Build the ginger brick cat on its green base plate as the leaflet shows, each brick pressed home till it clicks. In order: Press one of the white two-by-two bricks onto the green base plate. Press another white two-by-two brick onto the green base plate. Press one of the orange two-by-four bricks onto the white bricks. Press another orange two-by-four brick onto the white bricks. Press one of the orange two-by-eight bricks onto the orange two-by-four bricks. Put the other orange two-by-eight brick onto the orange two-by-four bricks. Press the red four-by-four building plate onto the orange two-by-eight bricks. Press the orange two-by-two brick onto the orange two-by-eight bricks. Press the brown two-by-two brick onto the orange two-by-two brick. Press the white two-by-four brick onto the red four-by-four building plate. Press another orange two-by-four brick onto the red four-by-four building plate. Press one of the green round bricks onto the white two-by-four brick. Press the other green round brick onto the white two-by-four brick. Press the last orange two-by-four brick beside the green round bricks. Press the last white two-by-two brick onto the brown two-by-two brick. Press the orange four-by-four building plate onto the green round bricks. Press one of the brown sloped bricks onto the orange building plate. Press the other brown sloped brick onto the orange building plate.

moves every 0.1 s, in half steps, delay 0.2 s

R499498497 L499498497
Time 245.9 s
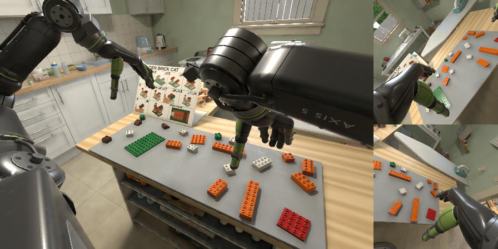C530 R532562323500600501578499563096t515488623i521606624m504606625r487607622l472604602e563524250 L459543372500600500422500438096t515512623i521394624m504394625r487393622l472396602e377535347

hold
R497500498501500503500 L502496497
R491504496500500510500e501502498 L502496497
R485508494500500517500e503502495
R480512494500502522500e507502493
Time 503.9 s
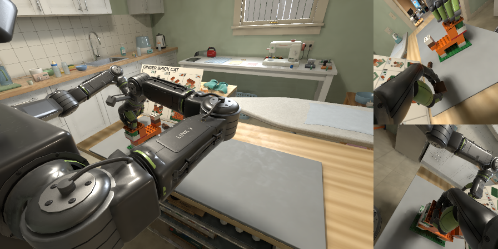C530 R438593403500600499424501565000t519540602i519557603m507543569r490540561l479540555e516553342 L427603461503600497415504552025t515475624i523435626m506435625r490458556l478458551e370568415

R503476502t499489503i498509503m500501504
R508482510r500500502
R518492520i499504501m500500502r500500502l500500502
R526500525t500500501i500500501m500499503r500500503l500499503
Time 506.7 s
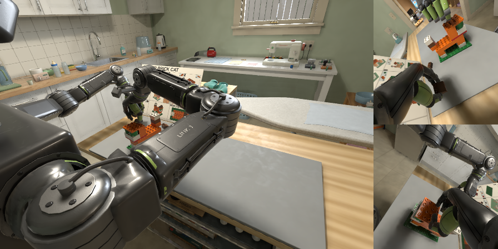C530 R443588407501600499424501566009t518530606i518564607m507543574r490540565l479539559e516551342 L427603461503600498415504552025t514475624i523435626m506435625r490457556l478458551e369568415

R497518491t501505498i501495498m500500499r500500499l500500499
R501522496t500499500i500500501m500500501r499500500l501500500
R501524498l500500501
R502526497r500500501l500500501
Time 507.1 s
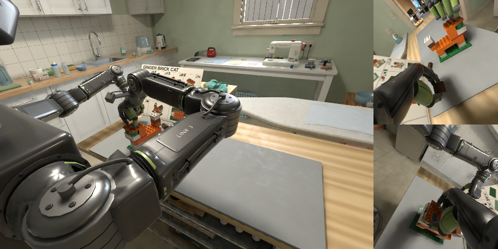C530 R439591402501600499424501566007t518532606i518563607m507543574r490540566l479539559e517551342 L427603461503600497415504552025t514475624i523435626m506435625r490457556l478458551e370568415

R502526497t499498502i499503503
Ri499504504
hold
Rt500501501i500501502m500501499r500500499l500500499
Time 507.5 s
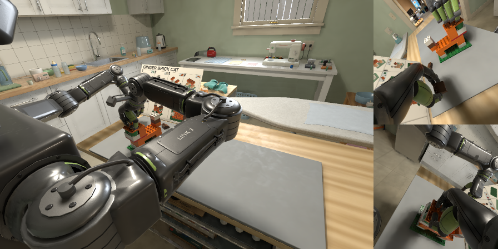C530 R439593403500600500425500566005t518532604i519560604m507543574r490540566l478539560e517553342 L427602460503600498415504552025t514475624i523435626m506435625r490457556l478458551e370568415

R503524495t500504500i500498501m500500497r500500497l501500497
R503530495t500505500i500497501
R503536495m500500497r500500497
R503536495t499502502i500499503m500500497r500500497l501500497
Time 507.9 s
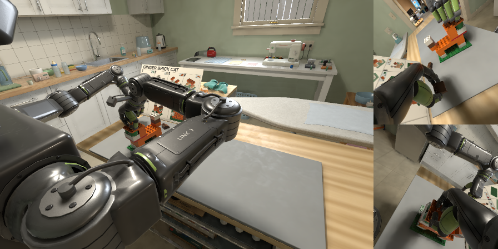C530 R439593403499600500425500566003t519534603i519560604m507543573r490540565l479539558e517553342 L427603460503600498415504552025t514475624i523435626m506435625r490457556l478458551e370568415

R503534495t499500503m500500497r500500497
R502524494i499500503m500500497r500500497
R501514496t498498504i499501504m500500497r500500497l500501498
R501502496i499502504r500501498
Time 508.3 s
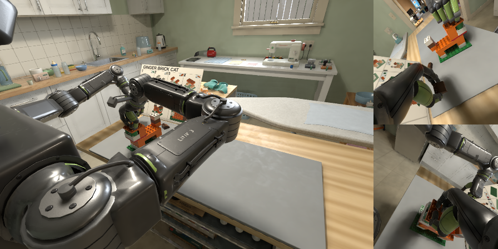C530 R439593403499600500425499566001t519536602i519559603m507543569r490540561l479539555e517553341 L427602460503600498415504552025t514475624i523435626m506435625r490457556l478458551e370568415

R502488494t498497503m500501499r499501500l500501500
R502480494t498496503i499504503m500500501l500500501
R501472496t499496501i499504501m500500505r500500503
R501466496t500496501i500504501m500500507r500500503l501498503
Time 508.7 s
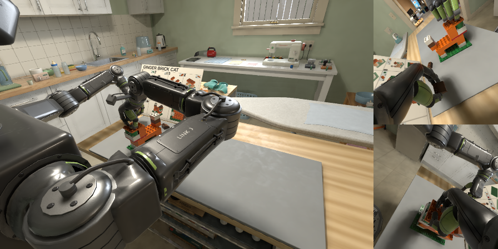C530 R439592403500600499424501566003t518534605i518561607m507544567r490540559l479540554e516552342 L427603461503600497415504552025t514475624i523435626m506435625r490457556l478458551e370568415

R499464497i500503500l501498503
R499472497t500498500r500500502
R501482498r500500502l500500502
R501490498r500500502
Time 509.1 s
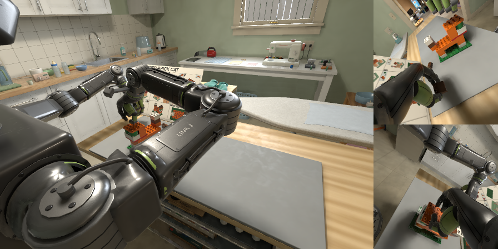C530 R439586403500600499424501566009t518530607i518565608m507544573r490540562l479539556e516549342 L427603461503600498415504552025t514475624i523435626m506435625r490457556l478458551e370568415

Rr500500502
Rr500500502l500500501
hold
R503498495 L501496496
R516496494l500501501e511498491 L502492489500494500500
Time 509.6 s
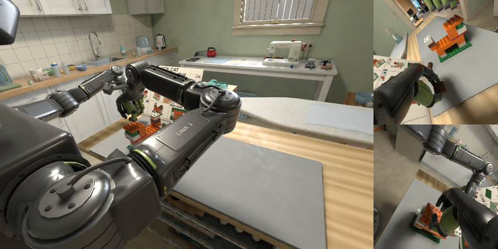C530 R439584403501600499424501565010t518529606i518565607m507544574r490540566l479538559e516548342 L427603461503600497415504552025t514475624i523435626m506435625r490457556l478458551e370568415

R535494492e519494484 L503488482500486500500
R561492486 L504480469501476498500
R584490480 L507472458501468498500
R598486478 L509464452500464500500
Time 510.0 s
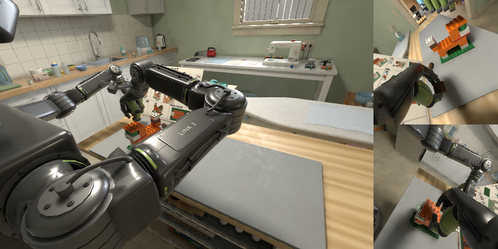C530 R444583402501600499424501565010t518529606i518565607m507544574r490540566l479539560e518547340 L428601458503600498411504546025t514475624i523435626m506435625r490457556l478458551e366569415

R604486477 L510464451500462500500
R602488478 L509466452500462500500
R599488480e537500443 L507468454498462499500
R589488481e529500452 L507468454498462499500e464494489
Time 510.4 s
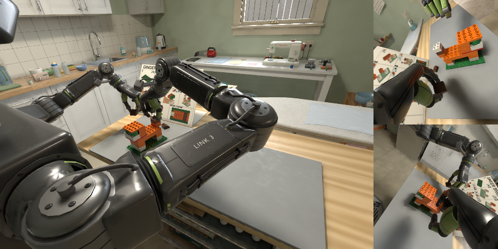C530 R466580397500600499424501566010t518529606i518565607m507544574r490540566l479539560e529550328 L429594448503600499402503519025t514475624i523435626m506435625r490457556l478458551e353573412

R576488482e522504462 L509470452500462500500e465486491
R552494488 L510470451500462500500e477488494
R532498493 L508472450500462500500
R514496497500502500500 L508474450499462497500
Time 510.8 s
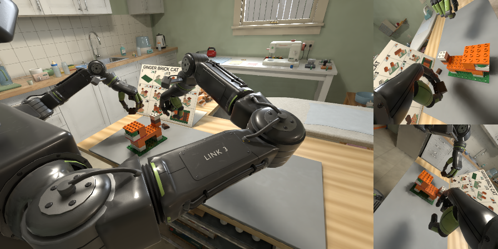C530 R482578394500600499424501565010t518529606i518565607m507544574r490540566l479539560e536550317 L431588440504600500400504494025t514475624i523435626m506435625r490457556l478458551e344572410

L509476448498462499500t505462484
R499498497 L510480446500462500500
L511484445500462500500
L511490445500462500500
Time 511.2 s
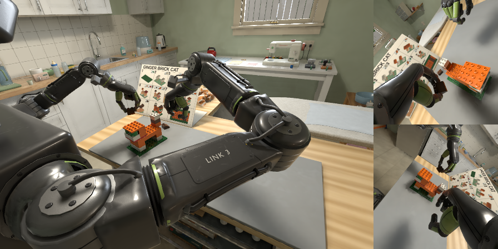C530 R487578393500600499425501566010t518529606i518565607m507544574r490540566l479539560e537551315 L433583429504600501406504466025t514475624i523435626m506435625r490457556l478458551e342570409

R499498497 L510494446500462500500
L510498446499462502500
L509504448497466501500
L508512457500474500500
